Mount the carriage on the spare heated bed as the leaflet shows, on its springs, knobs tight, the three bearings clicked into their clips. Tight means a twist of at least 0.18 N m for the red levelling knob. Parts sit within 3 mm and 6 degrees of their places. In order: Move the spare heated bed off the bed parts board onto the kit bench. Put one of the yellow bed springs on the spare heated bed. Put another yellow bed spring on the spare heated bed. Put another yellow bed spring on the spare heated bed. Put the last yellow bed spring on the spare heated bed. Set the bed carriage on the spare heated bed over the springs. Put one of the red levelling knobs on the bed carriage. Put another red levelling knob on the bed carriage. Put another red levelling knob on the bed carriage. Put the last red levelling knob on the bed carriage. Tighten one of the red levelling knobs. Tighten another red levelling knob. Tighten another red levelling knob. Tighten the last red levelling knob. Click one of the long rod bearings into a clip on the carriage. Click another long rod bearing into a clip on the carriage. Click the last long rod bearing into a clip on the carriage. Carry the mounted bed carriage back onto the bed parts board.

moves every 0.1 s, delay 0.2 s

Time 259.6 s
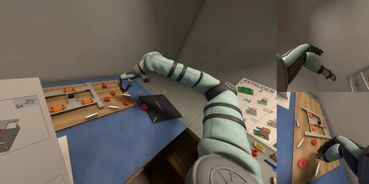C535 R503570349500600501401500516003t512530604i520545605m505546605e591531319 L360505230445571544554570454079t512507604i518415606m503415605e414520133 E458520

R553499467499493499500e536489456
R553498466498492499500e533493453
R551499467498492499500e529497452
R547500470499493499500e524499454
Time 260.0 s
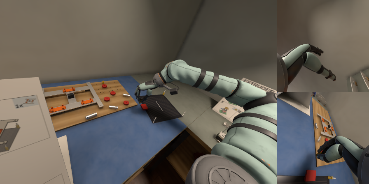C535 R526570335500600501400500505003t512530604i520545605m505546605e610525300 L360505230445571544554570454079t512507604i518415606m503415605e414520133 E458520

R536503477499495500500
R520508487498497500500
R508509495
R503505499499499499500m500498500
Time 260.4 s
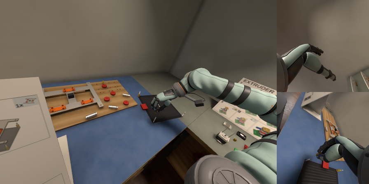C535 R543571324499600501400499496003t512530604i520545605m505546605e621524280 L360505230445571544554571454079t512507604i518415606m503415605e413521134 E458520

hold
hold
hold
hold
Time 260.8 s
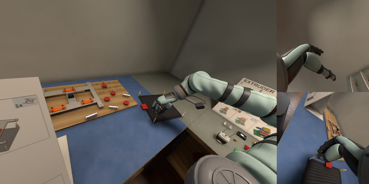C535 R545573323500600499400500495003t512531604i520545605m505546606e621524278 L360505230445571544554570454079t512507604i518415606m503415605e414521134 E458520

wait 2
R500498499
hold
R501500500
R502502502
R503504502
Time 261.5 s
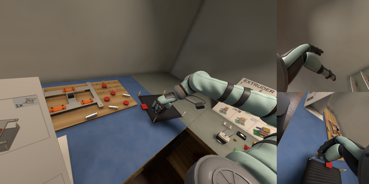C535 R545573323500600499400500495003t512531604i520545605m505546606e621524278 L360505230445571544554570454079t512507604i518415606m503415605e414521134 E458520

R502503501
R501502499
R500503499
R500503499
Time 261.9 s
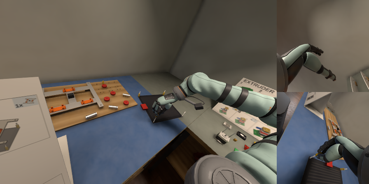C535 R545575324500600499400500495003t512531604i520545605m505546606e621525279 L360505230445571544554570454079t512507604i518415606m503415605e414521134 E458520

R501505499
R501508499
R501512499
R501515499
